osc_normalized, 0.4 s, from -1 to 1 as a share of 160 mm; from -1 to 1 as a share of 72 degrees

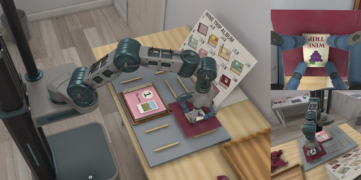R 567 -369 100, 0 0 -100, 69 72 0, 63, tips 0 -41 155, 42 0 156, 0 41 156, -41 0 156. Base. Camera 59 -1006 1111, 23 63 -74, 94 -35 0

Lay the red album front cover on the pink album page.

[-0.379, 0.415, 0.009, 0.000, 0.000, 0.000, 0.40, 0.000, 0.000, 0.000, 0.000, 0.000, 0.000, 0.000, 0.000, 0.000, 0.000, 0.000, 0.000, 0.000, 0.000, 0.000]
